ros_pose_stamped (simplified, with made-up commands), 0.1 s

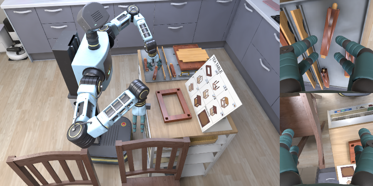R 326 -346 237, 0 0 -100, 0 100 0, 112, tips 19 -66 131, 19 66 131, -19 66 131, -19 -66 131. L 405 229 82, 18 11 -98, -98 -3 -18, 31, tips 19 24 131, 19 -24 131, -19 -24 131, -19 24 131. Base. Camera 369 -906 1076, -5 66 -75, 100 7 0
right_pose: {position: {x: 0.3265, y: -0.3462, z: 0.2371}, orientation: {x: 0.000, y: -1.000, z: 0.000, w: 0.001}}
right_gripper: {position: 0.1117}
right_thumb: {thumb_x: 0.0186, thumb_y: -0.0659, thumb_z: 0.1312}
right_index: {index_x: 0.0186, index_y: 0.0657, index_z: 0.1312}
right_middle: {middle_x: -0.0186, middle_y: 0.0657, middle_z: 0.1312}
right_ring: {ring_x: -0.0186, ring_y: -0.0657, ring_z: 0.1312}
left_pose: {position: {x: 0.4050, y: 0.2294, z: 0.0821}, orientation: {x: -0.718, y: 0.688, z: -0.025, w: 0.102}}
left_gripper: {position: 0.0311}
left_thumb: {thumb_x: 0.0186, thumb_y: 0.0236, thumb_z: 0.1311}
left_index: {index_x: 0.0186, index_y: -0.0237, index_z: 0.1311}
left_middle: {middle_x: -0.0186, middle_y: -0.0237, middle_z: 0.1311}
left_ring: {ring_x: -0.0186, ring_y: 0.0236, ring_z: 0.1311}
base: {forward: 0.0000, left: 0.0000, turn_left: 0.000}

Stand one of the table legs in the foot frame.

right_pose: {position: {x: 0.3264, y: -0.3463, z: 0.2368}, orientation: {x: 0.000, y: -1.000, z: -0.001, w: 0.001}}
left_pose: {position: {x: 0.4024, y: 0.2222, z: 0.0677}, orientation: {x: -0.662, y: 0.741, z: -0.022, w: 0.108}}
left_gripper: {position: 0.0312}
left_thumb: {thumb_x: 0.0186, thumb_y: 0.0236, thumb_z: 0.1307}
left_index: {index_x: 0.0186, index_y: -0.0239, index_z: 0.1309}
left_middle: {middle_x: -0.0186, middle_y: -0.0239, middle_z: 0.1309}
left_ring: {ring_x: -0.0186, ring_y: 0.0245, ring_z: 0.1307}
base: {forward: -0.0001, left: 0.0001, turn_left: 0.000}
